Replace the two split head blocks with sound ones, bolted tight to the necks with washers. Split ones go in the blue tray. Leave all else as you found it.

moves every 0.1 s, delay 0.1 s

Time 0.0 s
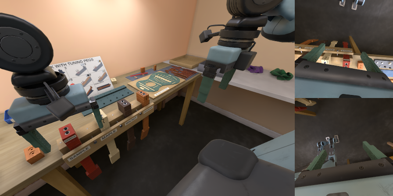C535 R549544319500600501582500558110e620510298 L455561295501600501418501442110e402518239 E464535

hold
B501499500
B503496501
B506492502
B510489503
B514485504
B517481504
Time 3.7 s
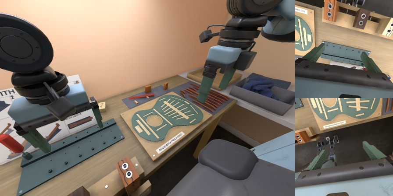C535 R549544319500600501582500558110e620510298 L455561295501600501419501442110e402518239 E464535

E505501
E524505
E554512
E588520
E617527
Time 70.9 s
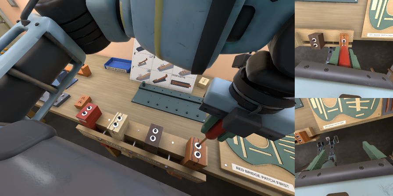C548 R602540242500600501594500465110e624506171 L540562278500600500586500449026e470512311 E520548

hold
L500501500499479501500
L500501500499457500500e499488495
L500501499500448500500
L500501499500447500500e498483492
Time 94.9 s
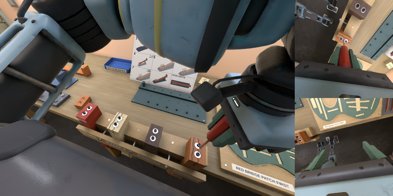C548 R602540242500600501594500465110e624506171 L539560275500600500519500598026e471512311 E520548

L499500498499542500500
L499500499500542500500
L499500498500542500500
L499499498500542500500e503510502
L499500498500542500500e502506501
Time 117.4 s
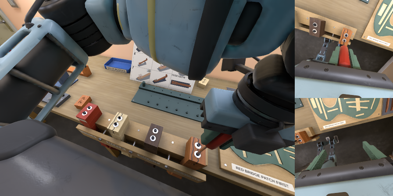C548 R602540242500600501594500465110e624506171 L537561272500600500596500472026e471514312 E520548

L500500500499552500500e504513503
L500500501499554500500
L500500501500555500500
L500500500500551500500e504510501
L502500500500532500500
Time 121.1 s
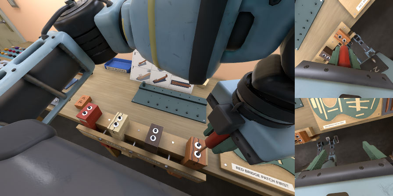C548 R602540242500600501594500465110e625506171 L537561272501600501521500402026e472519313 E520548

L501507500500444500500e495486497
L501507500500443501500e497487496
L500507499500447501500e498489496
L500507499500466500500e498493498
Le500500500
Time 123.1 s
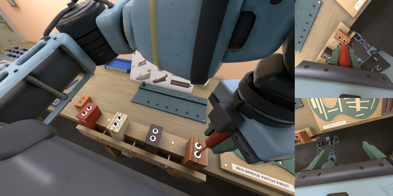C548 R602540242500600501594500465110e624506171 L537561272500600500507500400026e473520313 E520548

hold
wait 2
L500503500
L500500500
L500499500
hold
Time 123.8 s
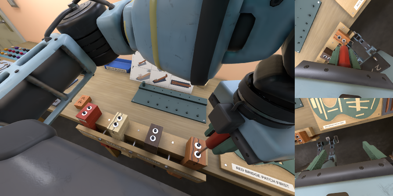C548 R602540242500600501594500465110e624506171 L537561271500600500507500400026e473520313 E520548

L500502500
L500505500
L500505500
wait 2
L500506500
L500506500500496500500
L500506500500477500500e498494499
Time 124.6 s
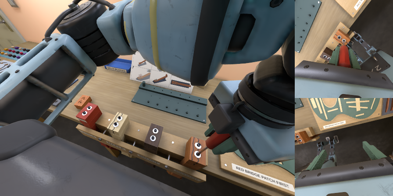C548 R602540242500600501594500465110e625506171 L537561272500600500507500400026e473520313 E520548

L500506500500457500500e497490498
L500506500500447500500e497488497
L500506499500445500500e496487497
L500504499500444500500e497487496
L500503499500448500500e498487495
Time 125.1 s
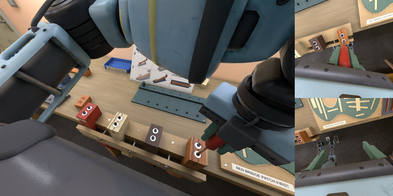C548 R602540242500600501594500465110e624506171 L537562271501600500572500431026e471514312 E520548

L501503500499467501500
L500503500499487501500
L500503499
hold
L500503499500498500500
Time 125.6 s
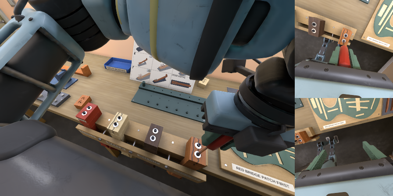C548 R602540242500600501594500465110e624505171 L537561271500600500597500475026e470510310 E520548

L500503500499489500500
L500502500499480500500
L499502500500475500500e498492497
L499501500500471500500
L499501500500462500500e496487495
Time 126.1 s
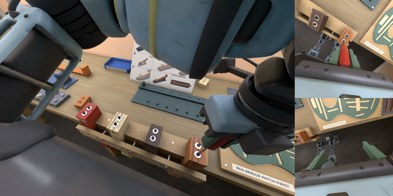C548 R602540242500600501594500465110e624505171 L537561271500600500600500499026e470508310 E520548

L500501500500453500500
L500501500500448500500e497483491
L500501500500447500500
L500501500500447500500e498482489
L500501500500447500500
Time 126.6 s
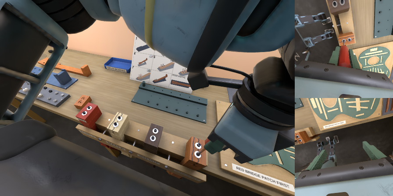C548 R602540242500600501594500465110e624505171 L537561272501600500566499575026e468500306 E520548

L500501500500447500500e499481486
L500501499500447500500
L500501499500448500500e499481484
L500501499500449500500e499489490
L500501500500449500500e500498498
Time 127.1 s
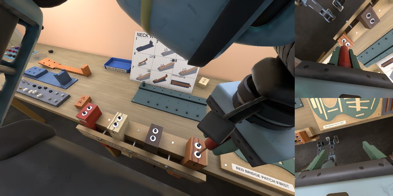C548 R602540242500600501594500465110e624506171 L537562272501600500474500597026e466490299 E520548

L500501500500450500500e500501501
L499501500500450500500e500502502
L499501500500450500500e500500500
L499501500500449500500e500499499
L500501500500449501500e501501501
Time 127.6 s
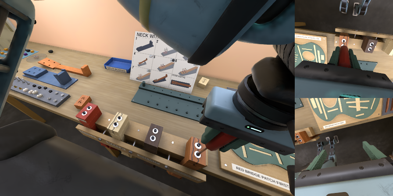C548 R602540242500600501594500465110e624506171 L537561272501600500407500536026e466489298 E520548

L500501500500450501500e501502502
L499501500500450500500e500499499
L499499500500463500500e499499499
L499496500500488500500e500506506
L500495500500515501500e503522518
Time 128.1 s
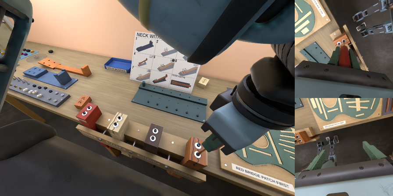C548 R602540242500600501594500465110e624506171 L537561272501600500413501451026e466489298 E520548

L500497500500537501500e505530522
L500499501499549500500
L500499500500554500500
L500500500500554500500e504518510
L500500500500553500500
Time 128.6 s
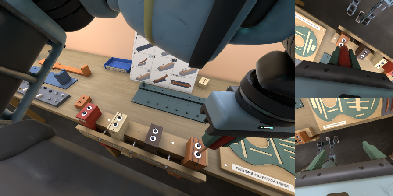C548 R602540242500600501594500465110e624505171 L537560272500600500401500515026e468501306 E520548

L500500500499553500500
L500500500500552501500e503510504
L501500500500552501500e504506501
L500500499500552500500
L500500500500553500500
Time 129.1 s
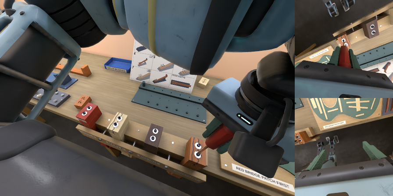C548 R602540242500600501594500465110e624506171 L537560272500600500458500591026e470509310 E520548

L500500501500554500500e504513504
L500500500500554501500
L500500499500554501500
L500500500499554500500
L500500500499554500500e503513503
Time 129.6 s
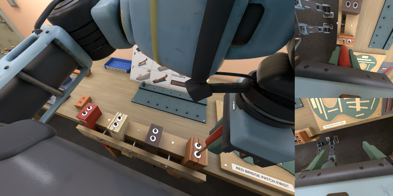C548 R602540242500600501594500465110e624506171 L537560272500600500554500584026e472517312 E520548

L500500500500553500500
L500500500500554500500e504507500
L500500500500554500500e500497499
L500500500500554501500
L500499500500554500500e501502500
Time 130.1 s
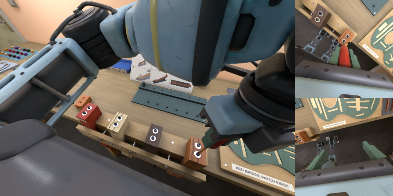C548 R602540242500600501594500465110e624506171 L537560272500600500600500500026e474522313 E520548

L500500500499554500500e498497500
L499500500499554500500
L500499500500554500500e501499499
L500500500500553500500e500497499
L500500500500553500500e500500500
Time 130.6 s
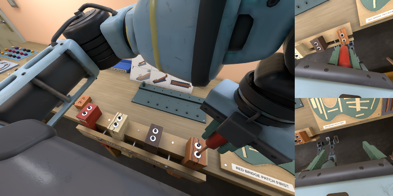C548 R602540242500600501594500465110e624506171 L537560271500600500553500415026e474522313 E520548

L500500500500543500500
L500503500500523500500e501502500
L500504500e498497500
L500503500e497492499
L500502501e499492498
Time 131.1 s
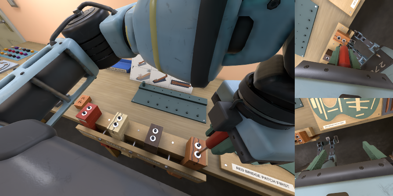C548 R602540242500600501594500465110e624505171 L537561271501600500495500400026e473522313 E520548

Le499495499
L500501501
hold
hold
L500501500500478501500
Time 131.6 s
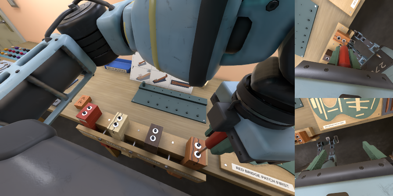C548 R602540242500600501594500465110e624506171 L537562272501600500495500400026e473520313 E520548

L500501500501456500500e498488497
L500501500501447500500
L499501500501447500500e496485496
L500501500500447500500
L500501500500447500500e496484495
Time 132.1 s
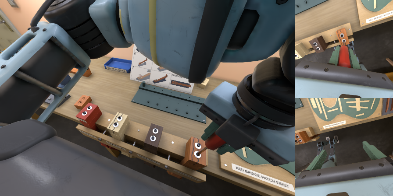C548 R602540242500600501594500465110e624505171 L537561272501600500570500428026e471515312 E520548

L500501500500447500500
L500501500501447500500e497483493
L500501500501447501500
L500501500500447501500e497483492
L499501500500448500500
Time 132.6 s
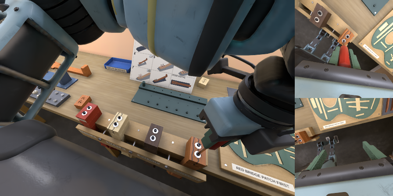C548 R602540242500600501594500465110e624506171 L537561272500600500598500519026e469507309 E520548

L499501499501447500500e496482491
L500501499501447500500
L500501499500447501500e498481488
L500501500500448500500
L500501499500447500500e498481485
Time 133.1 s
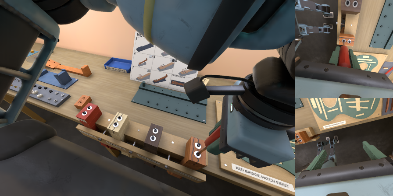C548 R602540242500600501594500465110e624506171 L537562272500600500538500592026e467497304 E520548

L500501499500448500500
L500501499500449500500
L500501499500450500500e500493494
L500501500500450500500e501500500
L500501500500450500500e501503503
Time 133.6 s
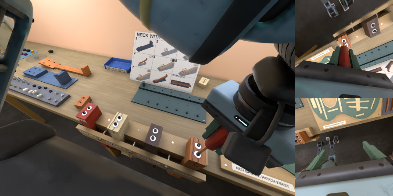C548 R602540242500600501594500465110e624506171 L537561272500600501446500584026e466489297 E520548

L500501500500450500500
L499501500500450500500e500500500
L499501499500449500500e500503503
L499501500500450500500e500502502
L500501500500450500500e501502501
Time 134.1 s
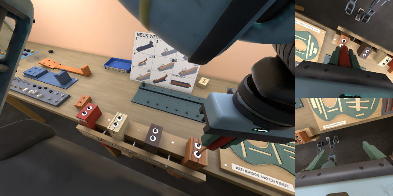C548 R602540242500600501594500465110e624506171 L537561272501600500400501506026e466489298 E520548

L499501500500449501500
L499501499500448501500
L499501499500459500500
L499501499500480501500
L499501499500495501500
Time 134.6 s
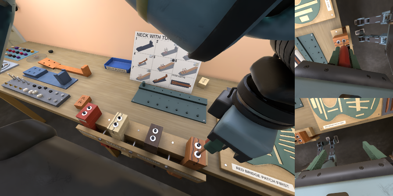C548 R602540242500600501594500465110e624506171 L537561272501600500429501430026e466485294 E520548

hold
hold
L500498500499507501500
L500495500499512501500e501513513
L499489502500509501500e498515517
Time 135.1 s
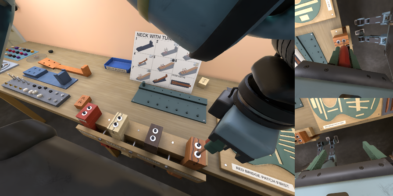C548 R602540242500600501594500465110e624506171 L537561272500600500426500433026e466485294 E520548

L497486508500505500500e494513516
L490489524500507500500
L483496540499512500500
L480499549499514500500
L479500552500515500500
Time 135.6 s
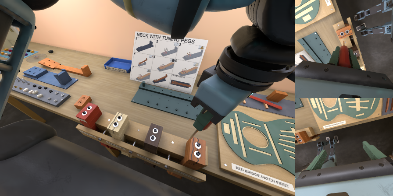C548 R602540242500600501594500465110e624506171 L532556284500600499415500447026e459493304 E520548

L478500552501515500500
L478500551500515500500e473514514
L479500551500515500500e476513511
L479500551500516500500e478514510
L479500552500516500500e481514509
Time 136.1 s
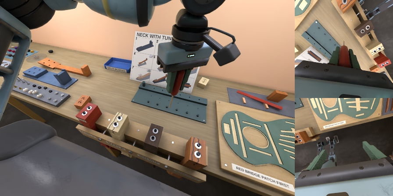C548 R602540242500600501594500465110e624506171 L521556312500600500404500473026e444501313 E520548

L479500552500515500500
L479500551500515500500
L479501550500515500500
L479504550501515500500
L479508551501516500500e496512505
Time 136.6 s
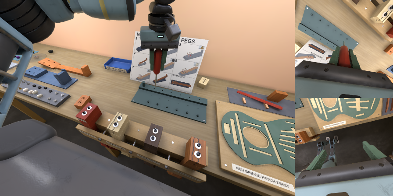C548 R602540242500600501594500465110e624506171 L509557341500600499400500501026e436510318 E520548

L480514550500516500500e500513505
L481519547500516500500e503515506
L482524545501515500500
L485524540501514500500
L490523526500509500500
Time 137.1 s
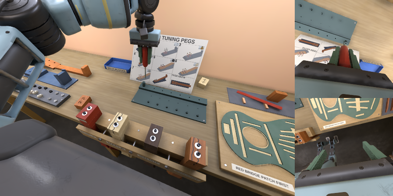C548 R602540242500600501594500465110e624506171 L498566367500600500404500529026e436518321 E520548

L496517512501504500500
L500509503501502500500
hold
hold
hold
hold
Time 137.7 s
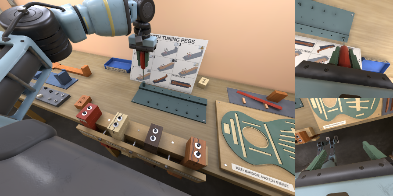C548 R602540242500600501594500465110e624506171 L496573372500600500406500535026e437523322 E520548

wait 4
L501504500
L501508500
L501511500
L500512501
L500511500
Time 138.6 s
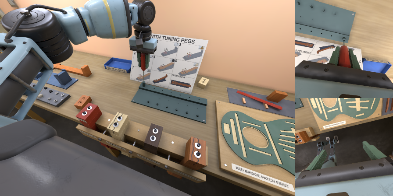C548 R602540242500600501594500465110e624506171 L497575372500600500406500535026e437525323 E520548

L500507500
hold
hold
hold
L500505500
L500511500
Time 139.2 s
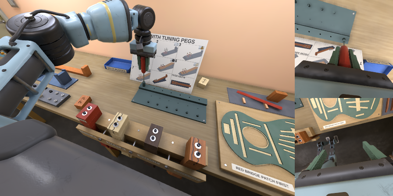C548 R602540242500600501594500465110e624506171 L497579372500600500406500535026e437526323 E520548

L500518500e499504501
L500521500e499505501
L501518500e499509501
L501513500e499508501
L500506500500500499500
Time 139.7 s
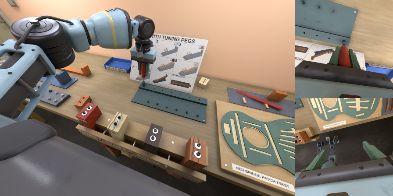C548 R602540242500600501594500465110e624506171 L497588372500600500406500535026e436530324 E520548

hold
hold
hold
L501500500500500500518
hold
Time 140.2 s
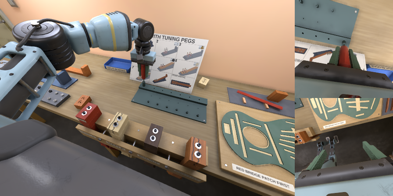C548 R602540242500600501594500465110e624505171 L497589372500600500406500535026e436530324 E520548

hold
hold
hold
hold
hold
L500495500
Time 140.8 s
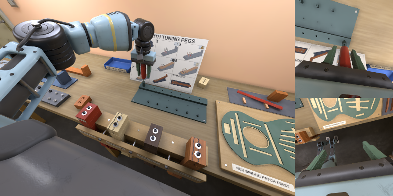C548 R602540242500600501594500465110e624505171 L497589372500600500406500535044e436530324 E520548

L500488500
L500477500
L500469500
L500461500
L501460497500501500500e504479495
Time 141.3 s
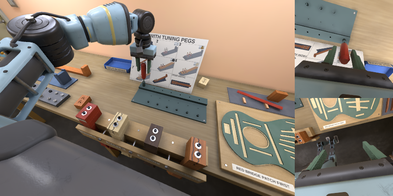C548 R602540242500600501594500465110e624505171 L497580372500600500406500535044e436527323 E520548

L508470483500507500500
L515484467500514500500
L519496458500518500500
L521501455500519500500
L522505453499519500500e501496499
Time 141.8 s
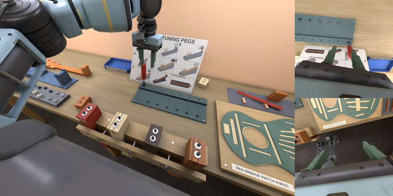C548 R602540242500600501594500465110e624506171 L502567360500600501414500551044e435519321 E520548

L522505452499519500500
L522504453500519500500
L522504453500520500500
L522504454500520500500
L522504454499519500500e517496498
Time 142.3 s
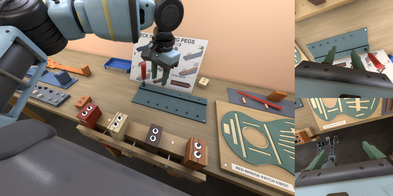C548 R602540242500600501594500465110e625506171 L514570334500600501438500579044e438518321 E520548

L522504454499519500500
L522504453500519500500
L522504453500519500500
L522504453499519500500
L522504453499520500500e530498493
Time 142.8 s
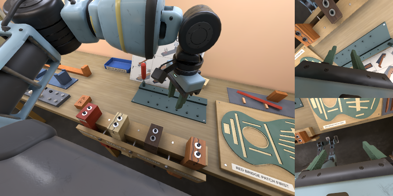C548 R602540242500600501594500465110e624506171 L526572308500600501470499596044e449517320 E520548

L522504453499520500500e531497491
L521504455500519500500
L520504458500517500500
L515503468500513499500
L510502479499512499500
